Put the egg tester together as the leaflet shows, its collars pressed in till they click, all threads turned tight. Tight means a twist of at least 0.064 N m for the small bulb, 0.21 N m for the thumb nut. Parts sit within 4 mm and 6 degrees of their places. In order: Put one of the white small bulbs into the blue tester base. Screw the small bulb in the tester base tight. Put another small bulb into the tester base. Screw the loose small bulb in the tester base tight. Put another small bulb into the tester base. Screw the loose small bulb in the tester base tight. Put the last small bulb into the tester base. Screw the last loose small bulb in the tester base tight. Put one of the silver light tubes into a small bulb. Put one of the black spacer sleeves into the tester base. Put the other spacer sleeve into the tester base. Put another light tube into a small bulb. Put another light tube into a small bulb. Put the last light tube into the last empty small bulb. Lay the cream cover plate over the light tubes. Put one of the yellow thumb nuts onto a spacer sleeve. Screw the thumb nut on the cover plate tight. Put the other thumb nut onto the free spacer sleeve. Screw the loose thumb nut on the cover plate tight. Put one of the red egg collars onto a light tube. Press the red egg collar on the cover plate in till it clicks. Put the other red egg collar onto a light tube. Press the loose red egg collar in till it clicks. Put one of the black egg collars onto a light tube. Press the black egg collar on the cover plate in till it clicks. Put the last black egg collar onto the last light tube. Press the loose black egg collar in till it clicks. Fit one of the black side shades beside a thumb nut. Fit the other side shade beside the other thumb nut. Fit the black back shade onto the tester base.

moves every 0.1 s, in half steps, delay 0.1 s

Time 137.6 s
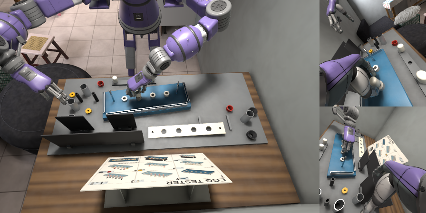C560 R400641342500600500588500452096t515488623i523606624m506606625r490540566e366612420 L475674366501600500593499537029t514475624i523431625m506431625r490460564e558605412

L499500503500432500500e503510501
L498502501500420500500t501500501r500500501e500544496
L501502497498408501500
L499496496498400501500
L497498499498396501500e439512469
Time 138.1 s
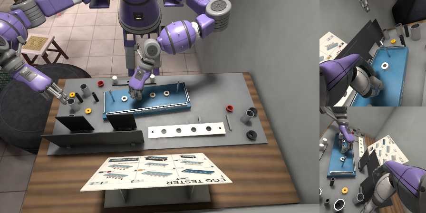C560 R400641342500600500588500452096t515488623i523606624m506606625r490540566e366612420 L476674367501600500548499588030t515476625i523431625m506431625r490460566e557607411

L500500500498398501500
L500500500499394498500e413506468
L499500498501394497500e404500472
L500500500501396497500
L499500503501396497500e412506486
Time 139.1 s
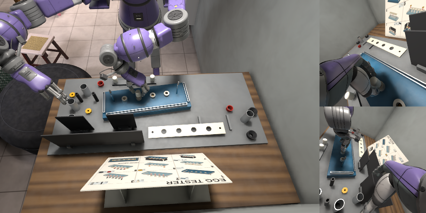C560 R400641342500600500588500452096t515488623i523606624m506606625r490540566e366612420 L475674367500600499401500515028t515475625i523431625m506431625r490460566e516611402

L501502502500480500500t500494500i500504500m500505500
L500502500500494500500t500500499i500504500m500505500
Li501500500m500505500
Lt500494498i500501499m500501499
L500500500500508500500t501488498i500502499m500502498r500500498
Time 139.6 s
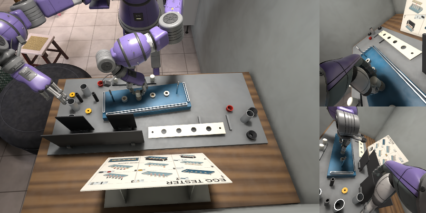C560 R400641342500600500588500452096t515488623i523606624m506606625r490540566e366612420 L475674367500600500400500494020t515472625i524436625m507438626r490460566e512614402

L499500498500544500500t501486497i499504499m500503498r500500497e516468498
L501500497500584500500t501486497i499505499m499505498r500500497e542446499
L502500499500602500500t501486496i499507498m499507497r500500497
L502500499500608500500t502484496i499508498m500508497r500500497
L502500499500608500500t502483495i499509498m500508497r500500497
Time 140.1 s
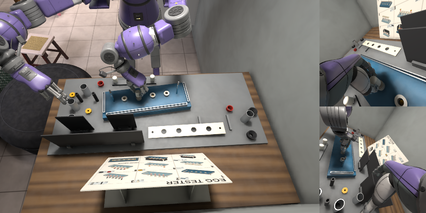C560 R400641342500600500588500452096t515488623i523606624m506606625r490540566e366612420 L475674367500600500406500535018t515469624i524435625m506437625r490460563e520606402

L502500499500606500500t503482495r500500497
L500500500500608500500t503482494r500499497e589476520
L499500498500608500500
L497500499500608500500e590488530
L498498501501604502500m500508496r500499498
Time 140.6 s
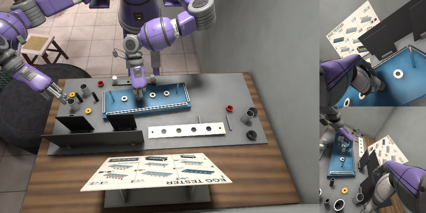C560 R400640342500600500588500452096t515488623i523606624m506606625r490540566e366612420 L476674367501600500479500598017t515468625i524436625m506438625r490459558e543600406

L498498501501598502500e557486528
L498500501503590501500
L497500503502582499500r500499500
L497498503501570502500
L496498501499562503500
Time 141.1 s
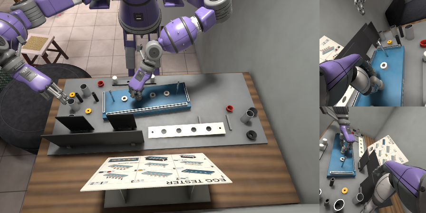C560 R400641342500600500588500452096t515488623i523606624m506606625r490540566e366612420 L476674367501600500569499573017t514468624i524436626m506437625r490458556e555596412

L496498501500558500500e513542500
L496498501500564500500e513586495
L496498501500574500500e504604494
L497498503503580501500e481592488
L497498503502590499500
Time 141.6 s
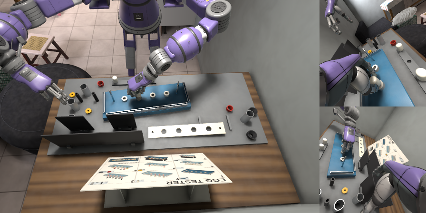C560 R400641342500600500588500452096t515488623i523606624m506606625r490540566e366612420 L476674366501600499598499521017t515469624i524436625m506438625r490457556e558610412

L498498505502602499500
L498498505502608499500
L498498505502602499500e394502469
L498496507502564499500
L500498506501526497500t497482494i499509497m500506498
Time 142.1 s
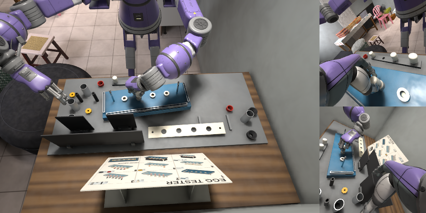C560 R400641341500600500588500452096t515488623i523606624m506606625r490540566e366612420 L475674366500600499583500444017t518469625i524436625m506439624r490457556e538620404

hold
hold
L501498504501546497500t495482494
L501498504501582497500
L500498504501564497500
